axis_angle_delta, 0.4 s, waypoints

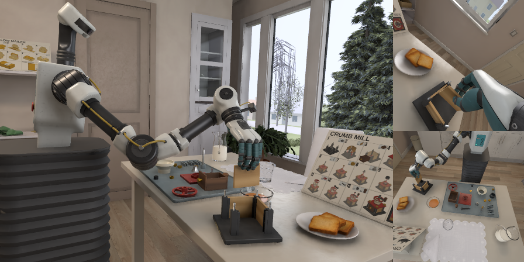R 487 -572 944, 2 -2 -100, 5 -100 2, 2, tips 15 39 124, 21 57 125, 4 54 125, -13 51 121, -27 53 110. Base. Camera -40 -1203 1143, 47 87 -12, 88 -47 3

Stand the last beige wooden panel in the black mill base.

position: -2.9 -6.4 -2.3; rotation: -0.02 -0.01 -1.00 10.9; gripper: 0.0; thumb: -0.3 1.5 -0.6; index: 0.0 -0.9 -0.3; middle: 0.0 -0.3 -0.2; ring: 0.1 -0.3 -0.2; little: 0.0 0.0 0.0
base: 0.0 0.0 0.0
